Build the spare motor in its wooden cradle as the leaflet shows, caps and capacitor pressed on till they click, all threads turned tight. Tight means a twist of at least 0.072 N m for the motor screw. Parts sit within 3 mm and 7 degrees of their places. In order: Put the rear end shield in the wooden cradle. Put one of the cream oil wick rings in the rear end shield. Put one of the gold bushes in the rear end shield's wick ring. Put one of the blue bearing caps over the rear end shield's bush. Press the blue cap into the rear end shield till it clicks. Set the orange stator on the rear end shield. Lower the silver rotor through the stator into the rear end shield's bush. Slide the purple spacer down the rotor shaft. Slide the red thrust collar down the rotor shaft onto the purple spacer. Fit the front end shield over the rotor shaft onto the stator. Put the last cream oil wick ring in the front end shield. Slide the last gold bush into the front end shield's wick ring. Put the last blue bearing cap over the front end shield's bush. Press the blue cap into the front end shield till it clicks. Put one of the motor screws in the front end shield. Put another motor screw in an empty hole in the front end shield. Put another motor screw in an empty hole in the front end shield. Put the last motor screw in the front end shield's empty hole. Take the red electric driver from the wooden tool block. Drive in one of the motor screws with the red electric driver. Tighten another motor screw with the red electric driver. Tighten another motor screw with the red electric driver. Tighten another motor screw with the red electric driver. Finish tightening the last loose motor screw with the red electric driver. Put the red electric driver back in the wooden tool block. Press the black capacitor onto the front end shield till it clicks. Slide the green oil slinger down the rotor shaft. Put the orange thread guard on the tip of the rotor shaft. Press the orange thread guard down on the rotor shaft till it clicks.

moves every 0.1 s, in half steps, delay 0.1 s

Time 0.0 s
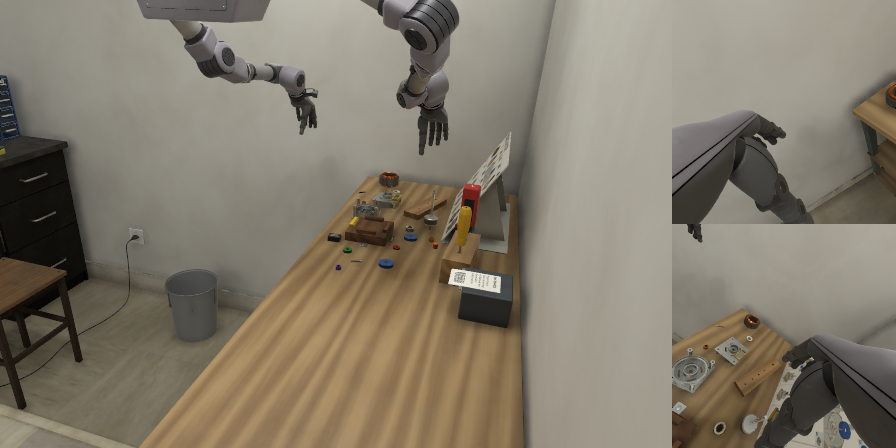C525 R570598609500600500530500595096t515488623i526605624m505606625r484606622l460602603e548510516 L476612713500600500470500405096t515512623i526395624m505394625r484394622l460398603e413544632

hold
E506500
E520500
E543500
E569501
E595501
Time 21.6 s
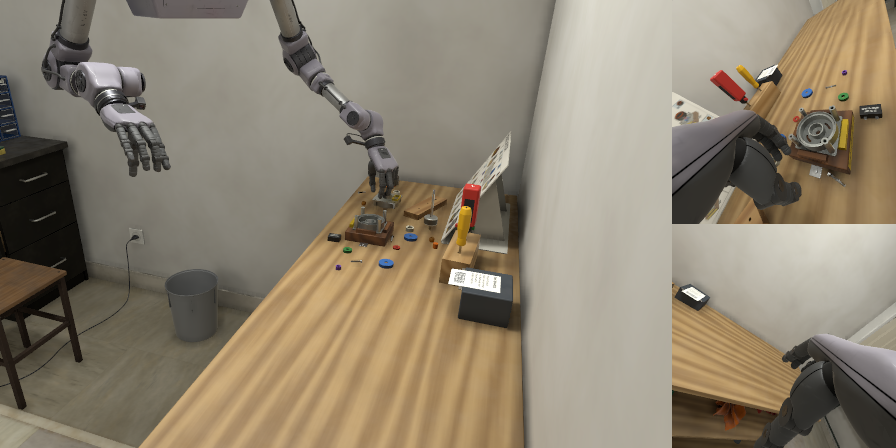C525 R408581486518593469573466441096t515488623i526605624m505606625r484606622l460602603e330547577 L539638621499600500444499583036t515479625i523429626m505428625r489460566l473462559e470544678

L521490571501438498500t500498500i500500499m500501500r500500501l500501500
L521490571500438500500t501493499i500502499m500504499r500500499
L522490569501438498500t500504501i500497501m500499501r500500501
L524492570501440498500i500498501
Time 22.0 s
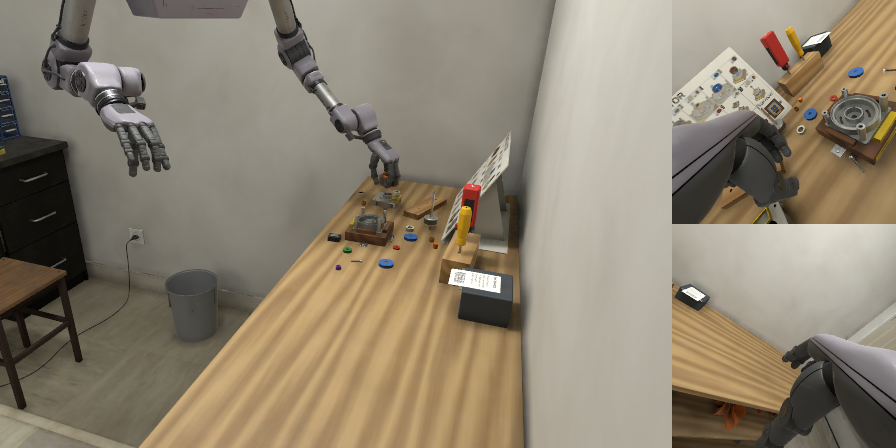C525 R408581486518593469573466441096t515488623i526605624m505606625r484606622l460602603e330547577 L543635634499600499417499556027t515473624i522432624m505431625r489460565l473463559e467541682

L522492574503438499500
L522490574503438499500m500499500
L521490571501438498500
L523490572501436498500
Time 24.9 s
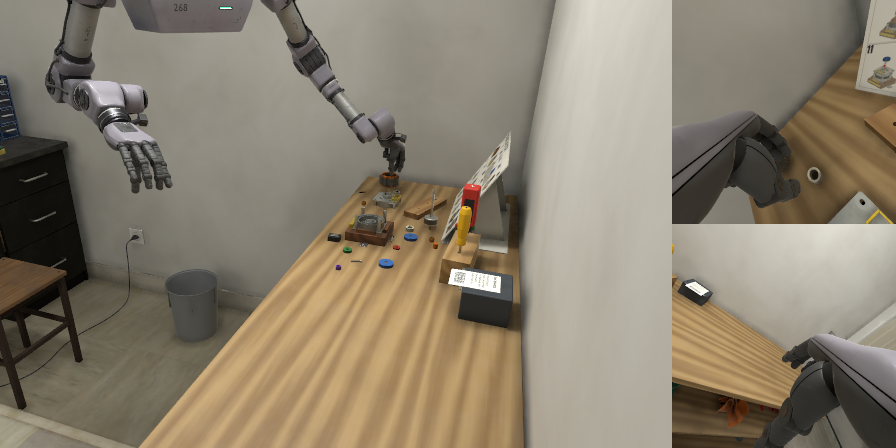C525 R408591486518593469573466441096t515488623i526605624m505606625r484606622l460602603e330557577 L559643685500600500447500415033t515477625i523429626m505429625r489460566l473463559e479548681

hold
hold
hold
hold
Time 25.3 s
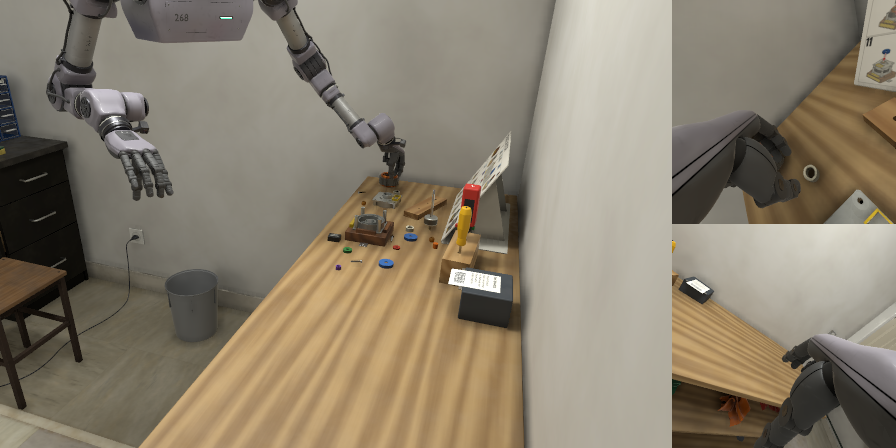C525 R408594486518593469573466441096t515488623i526605624m505606625r484606622l460602603e330561577 L559646685500600500447500415033t515477625i523429626m505429625r489460566l473463559e480551682

hold
L503510499
L508522496
L506526494498502499500
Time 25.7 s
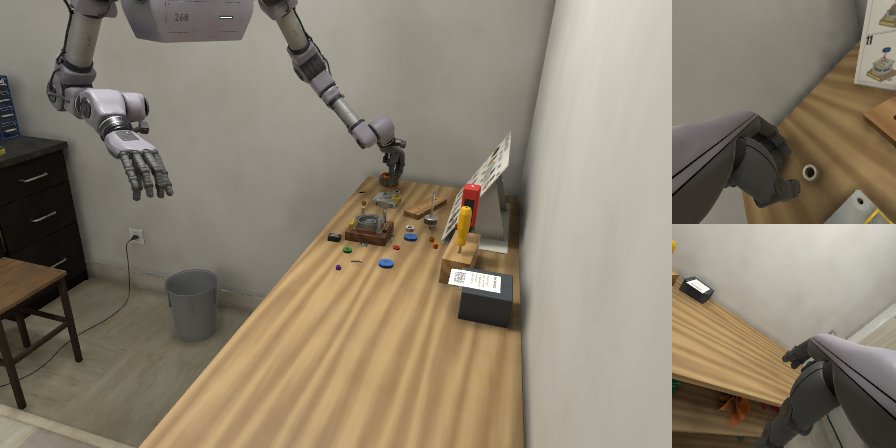C525 R408594486518593469573466441096t515488623i526605624m505606625r484606622l460602603e330561577 L559647685500600500447500415033t515477625i523429626m505429625r489460566l473463559e480552681

L506520496
L501512498
hold
hold
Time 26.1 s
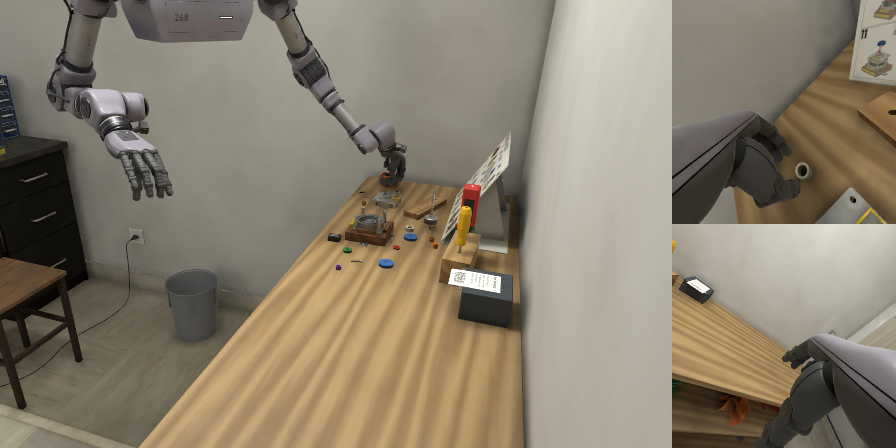C525 R408594486518593469573466441096t515488623i526605624m505606625r484606622l460602603e330561577 L560651684500600500446500416033t515477625i523429626m505429625r489460566l473463559e480556677

hold
L506512500
L512526502503502499500
L512534502
L508534501
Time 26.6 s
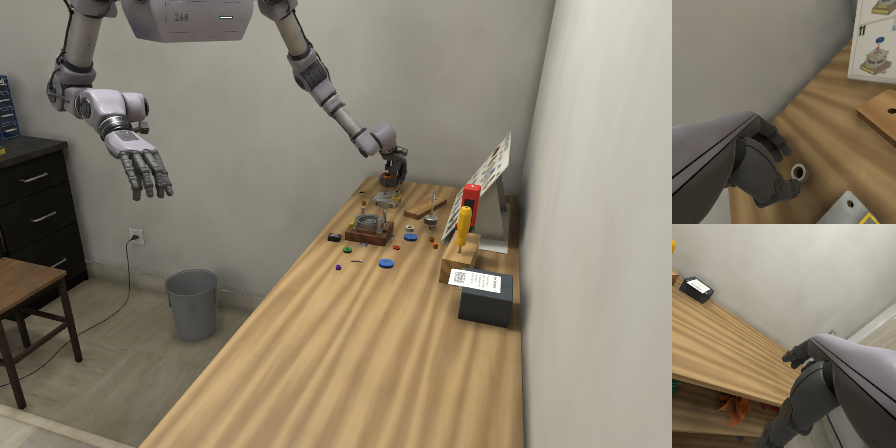C525 R408594486518593469573466441096t515488623i526605624m505606625r484606622l460602603e330561577 L562655684500600501445501416033t515477625i523429626m505429625r489460566l473463559e481559671

L504532501
L500528500
L498520499
L500514500
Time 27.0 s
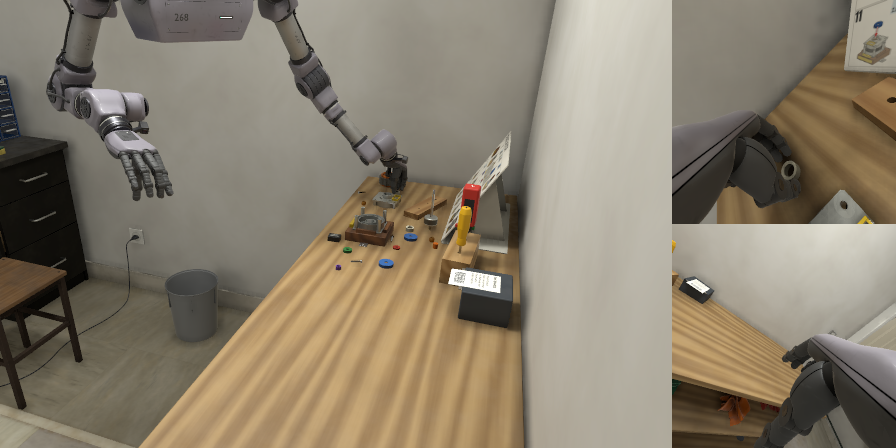C525 R408594486518593469573466441096t515488623i526605624m505606625r484606622l460602603e330561577 L562661684500600501445501416033t515477625i523429626m505429625r489460566l473463559e483563665

hold
L500502500
hold
hold
Lt500497500i500503500m500502500
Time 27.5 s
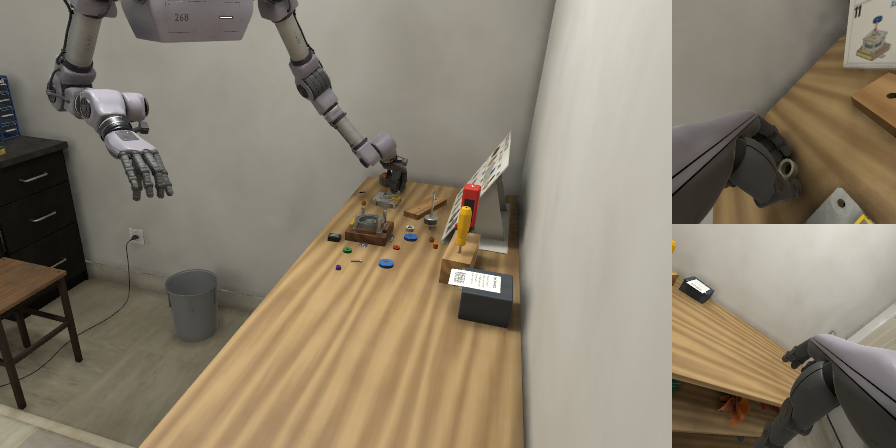C525 R408594486518593469573466441096t515488623i526605624m505606625r484606622l460602603e330561577 L562662684501600501445501416033t515477625i523429626m505429625r489460566l473463559e483563663

Lt500494500i499506500m500505500
Lt500494500m500505500
Lt500495500i500505500m500505500
Lt500497499i500502499m500502499
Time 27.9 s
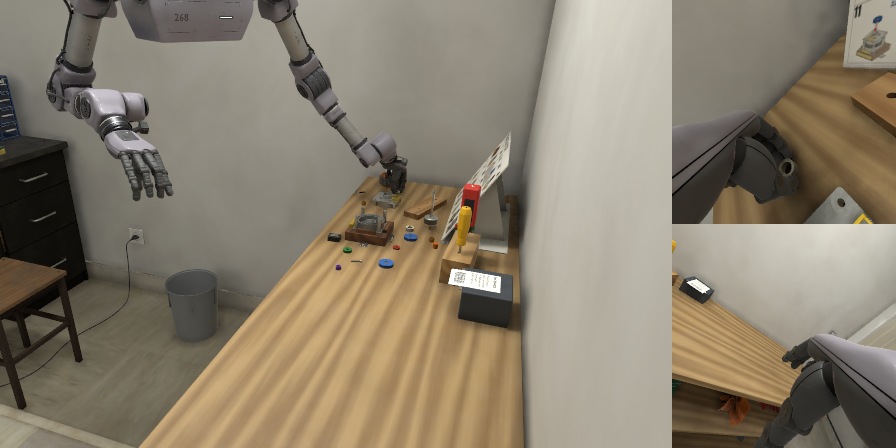C525 R408594486518593469573466441096t515488623i526605624m505606625r484606622l460602603e330561577 L562662684501600501445501416023t515472625i522435626m505434625r489460566l473463559e483563663

Lt500493498i500504499m500503499r500500498l500499498
Lr500500497l500500497
L502498501m500503499
L502494501i500504499r500500497l500500498
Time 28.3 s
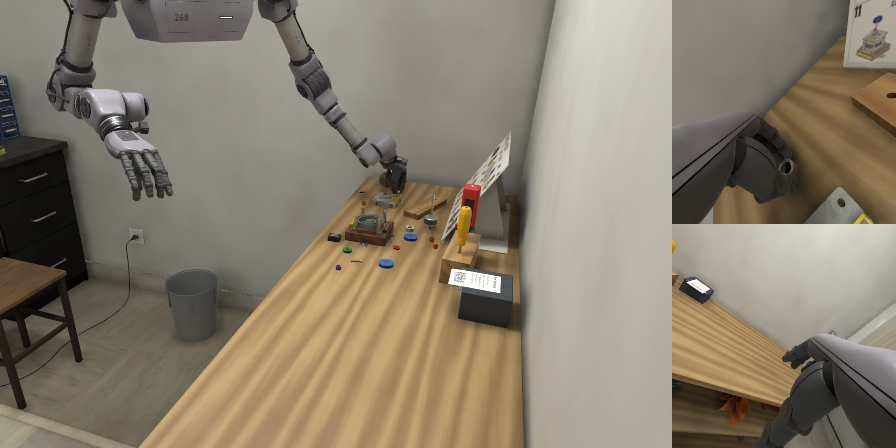C525 R408594486518593469573466441096t515488623i526605624m505606625r484606622l460602603e330561577 L562662684501600501445501416020t515470624i522436625m505435625r489460563l473463557e483563663

L502488501t501494499m500504499r500500497l500500498
L500480500l500500498
L498464495500506500500m500503499r500500497l500499498
L494448487500512500500
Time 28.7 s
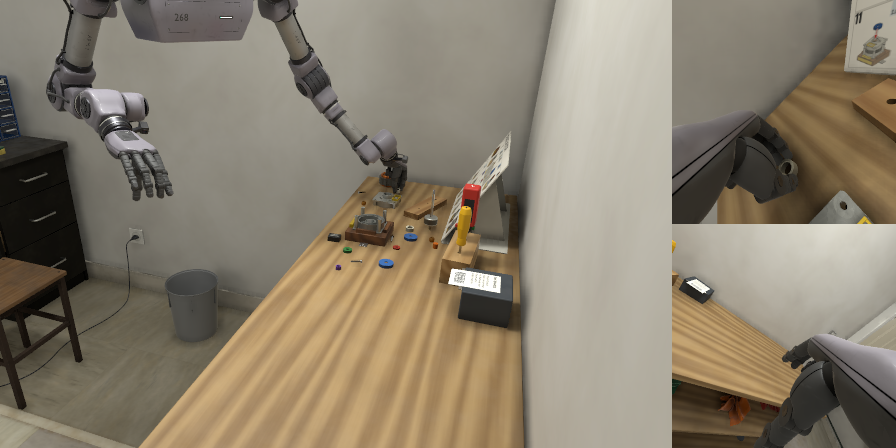C525 R408594486518593469573466441096t515488623i526605624m505606625r484606622l460602603e330561577 L562657684501600501444501417019t515470624i522437625m505435625r489460560l473462554e482561669

L490432475500522500500
L487426459499530502500r500499499l500499499
L480434438499536502500
L471450420499538502500
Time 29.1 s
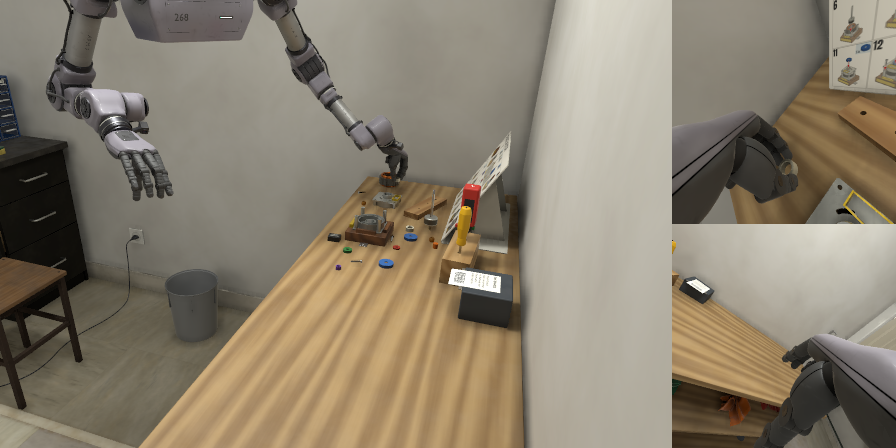C525 R409594486518593470573466441096t515488623i526605624m505606625r484606622l460602603e330561577 L559643676501600501430501429019t515470624i522437625m505435625r488459558l473461553e477550684

L466474405499538502500r500499499l500499499
L466490401497536501500
L466500401498536499500
L466500401498538499500
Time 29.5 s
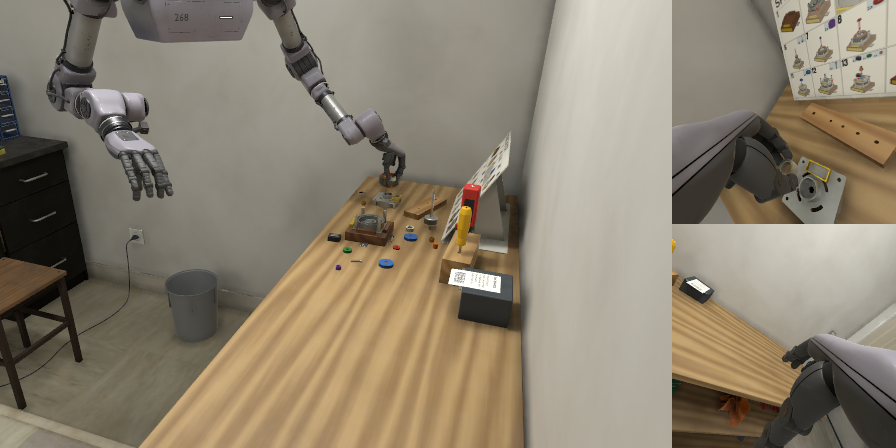C525 R408594486518593469573466441096t515488623i526605624m505606625r484606622l460602603e330561577 L552640656501600501413501450019t515470624i522437625m505435625r488458557l472460552e470552684

L467502401500538500500
L466500399499538502500
L466502401497536501500
L465500402498536499500
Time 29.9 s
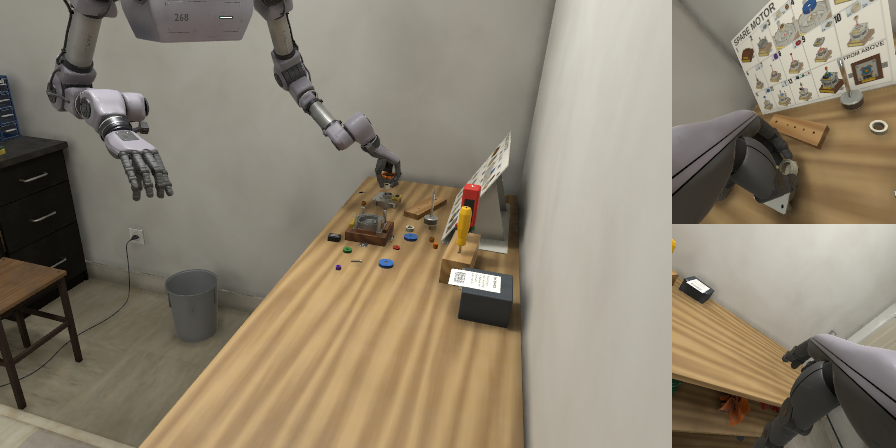C525 R408594486518593469573466441096t515488623i526605624m505606625r484606622l460602603e330561577 L546640638500600501404500471019t515470624i522437625m505435625r488458557l472460552e464558679

L467500401500536500500
L466500399499538502500
L468500399497538501500
L468500406498536499500
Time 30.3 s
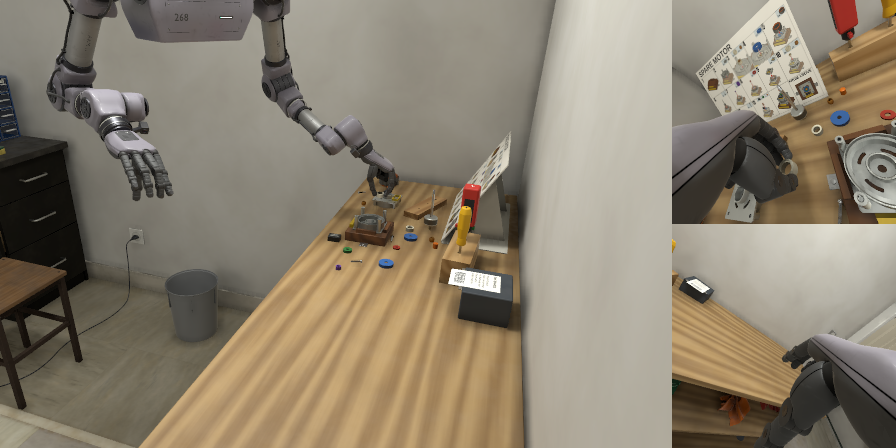C525 R408594486518593469573466441096t515488623i526605624m505606625r484606622l460602603e330561577 L539640618500600501400500498019t515470624i522437625m505435625r488458557l472460552e455566668

L468502412500532500500
L471504420500530500500
L477510434499526502500
L484516450499522502500
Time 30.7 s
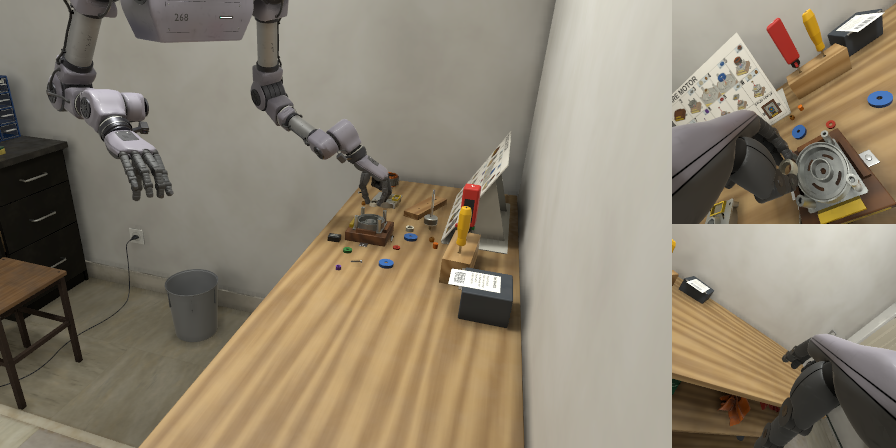C525 R408594486518593469573466441096t515488623i526605624m505606625r484606622l460602603e330561577 L533640600501600501402501520019t515470624i522437625m505435625r488458557l472460552e448572656

L490522469499516502500
L493524483498512499500
L497516497
hold
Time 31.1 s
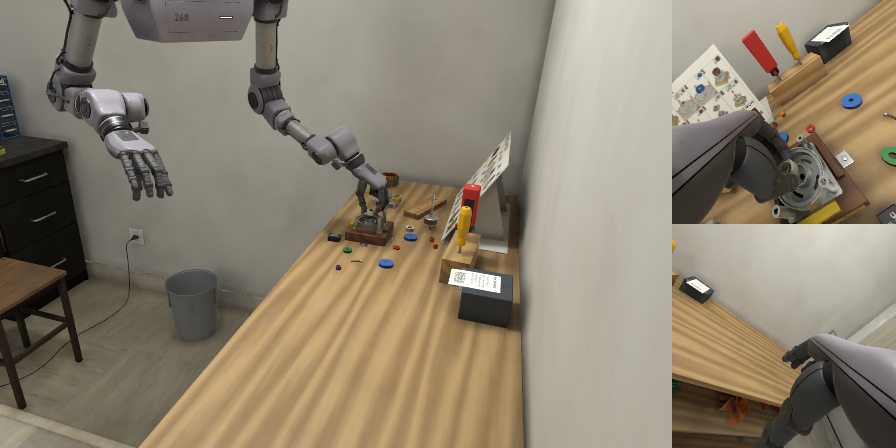C525 R408594486518593469573466441096t515488623i526605624m505606625r484606622l460602603e330561577 L531645594500600500405500531019t515470624i522437625m505435625r488458557l472460552e446573650

hold
L500500500
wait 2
L500510500
L501518498
L499522497
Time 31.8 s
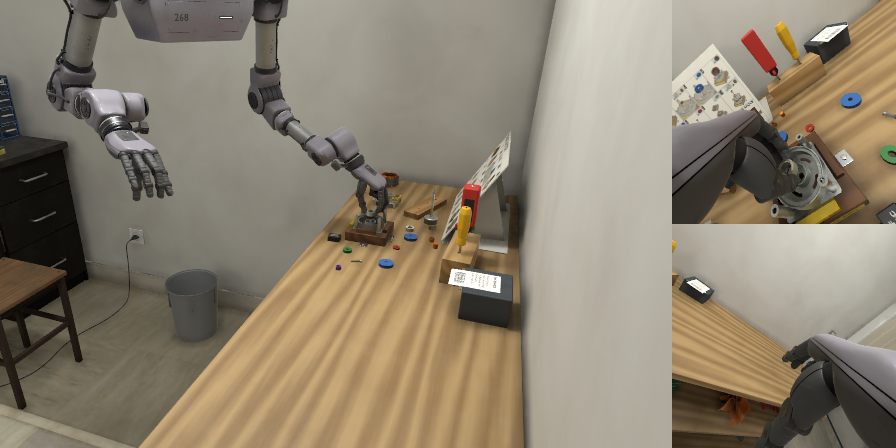C525 R408594486518593469573466441096t515488623i526605624m505606625r484606622l460602603e330561577 L531646594500600500405500531019t515470624i522437625m505435625r488458557l472460552e446574649

L501516498
L500512500
L500508500
L500508500
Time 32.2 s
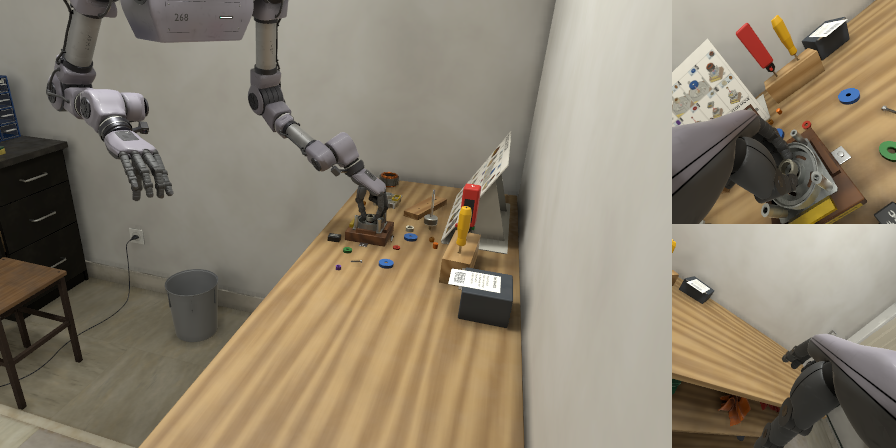C525 R408594486518593469573466441096t515488623i526605624m505606625r484606622l460602603e330561577 L531649594500600500405500530019t515470624i522437625m505435625r488458557l472460552e447574648

L500506500
hold
L500502500
hold
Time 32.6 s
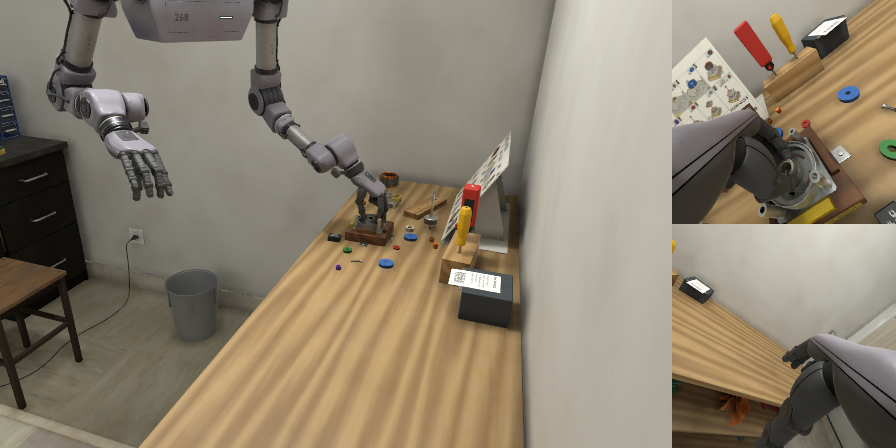C525 R408594486518593469573466441096t515488623i526605624m505606625r484606622l460602603e330561577 L531650594500600500405500531019t515470624i522437625m505435625r488458557l472460552e447574648

hold
hold
L500500500500502500500t501497499i500502499m500501499
Lt500501500i500501500m500501500
Li500499500m500499500
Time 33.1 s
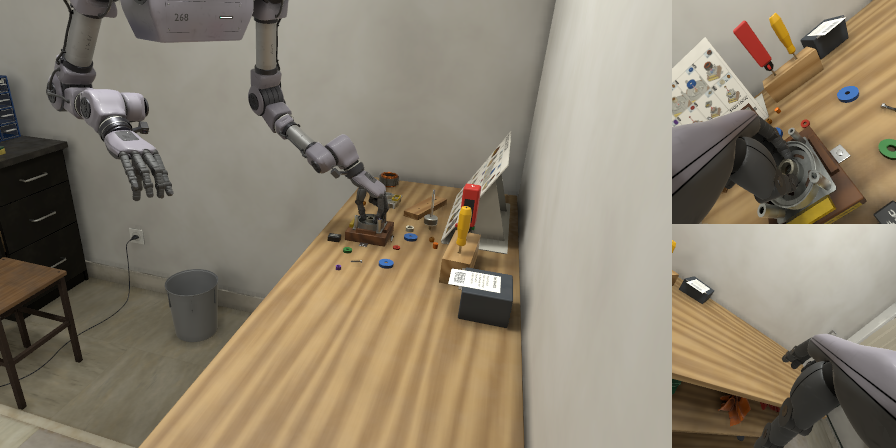C525 R408594486518593469573466441096t515488623i526605624m505606625r484606622l460602603e330561577 L531650594500600500405500531020t515471624i522437625m505435625r488458557l472460552e447574648

hold
Lt500501500i500498500m500498500
Li500498500m500498500
Lt500503500i500497500m500497500
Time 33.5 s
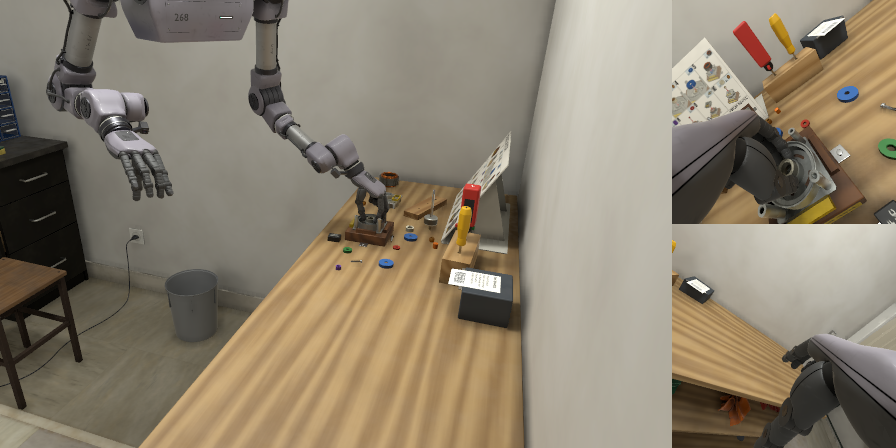C525 R408594486518593469573466441096t515488623i526605624m505606625r484606622l460602603e330561577 L531650594500600500405500531024t515472624i522435625m505433625r488458557l472460552e447574648

Lm500498500r500501503l500501502
Li500498500r500501505l500501504
Lr500501506l500501505
L499498502t500498500i500501500m500501500r500501506l500502506
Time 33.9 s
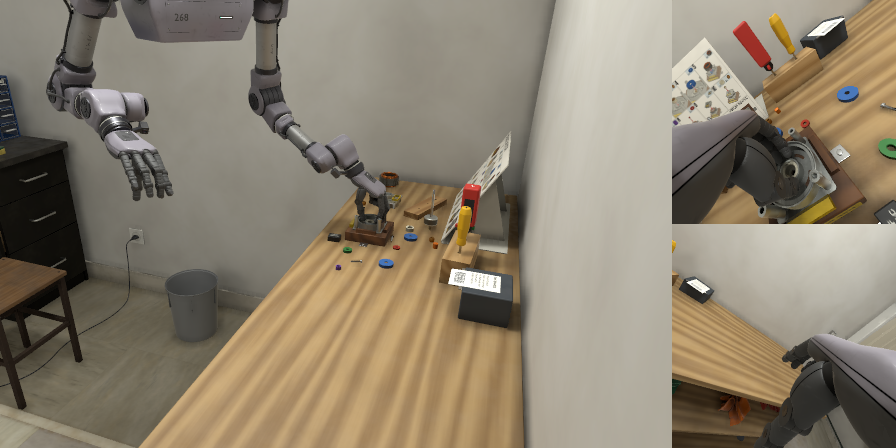C525 R408594486518593469573466441096t515488623i526605624m505606625r484606622l460602603e330561577 L531650594500600500405500531028t515475624i522432625m505431625r489459561l473461555e447574648

L501482504500496500500t500496500l500501504
L499464510500488500500t501492498i500503499m500503499r500500499l500501500
L499450521500474500500t500499500i500501500m500501500r500500501l500500501
L499444533500460500500t500502500
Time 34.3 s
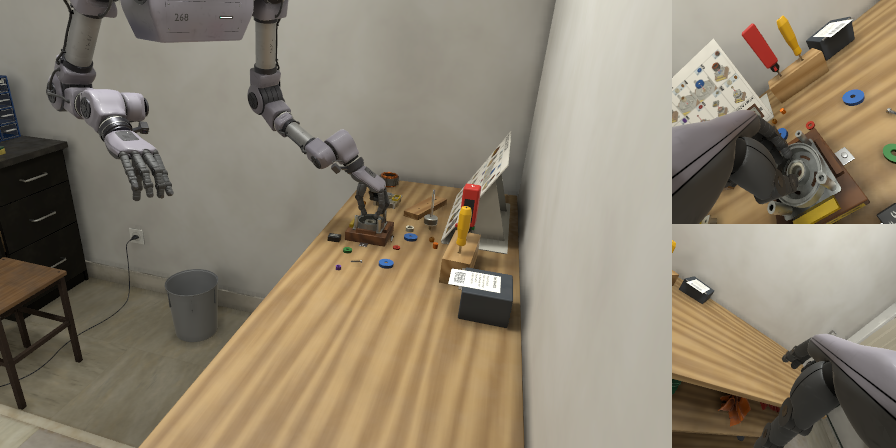C525 R408594486518593469573466441096t515488623i526605624m505606625r484606622l460602603e330561577 L531646595501600500403501526021t516469624i522434625m505433625r489460564l473462559e446574649

L498452559500450500500m500500501l500500501
L496468582500444500500
L495484598502440501500
L496494600502438501500
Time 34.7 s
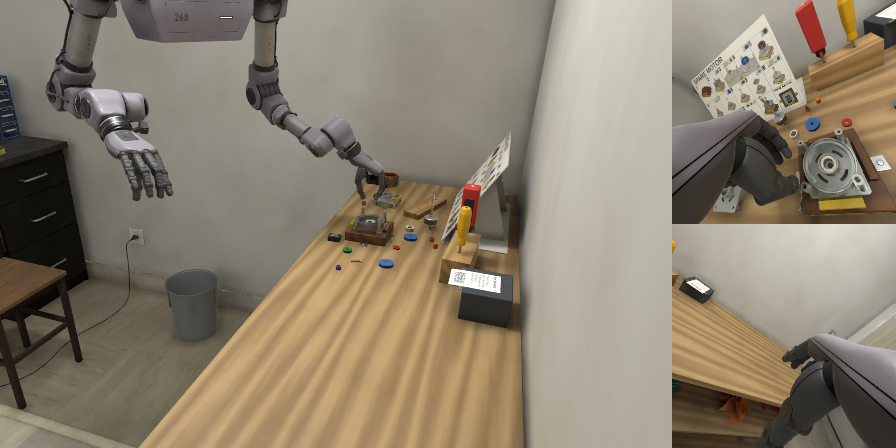C525 R408594486518593469573466441096t515488623i526605624m505606625r484606622l460602603e330561577 L530637611500600500401500485024t515473624i522434625m505433626r489460566l473462560e444570659

L497500599500438500500
L496502600500438500500
L495502602502440501500
L498502601502440501500
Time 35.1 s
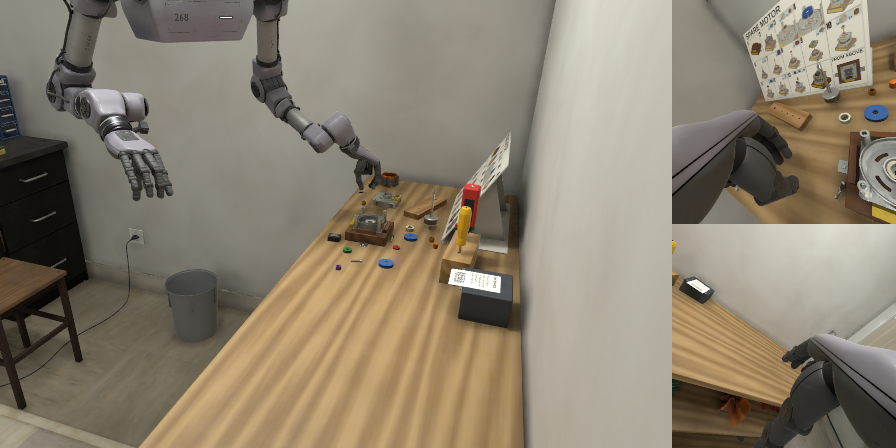C525 R408594486518593469573466441096t515488623i526605624m505606625r484606622l460602603e330561577 L529637631500600500417500445024t515473624i522434625m505434626r489460566l473462560e448566669

L498510595502442501500
L496522588502444501500
L496538571502448501500
L498548554500452500500
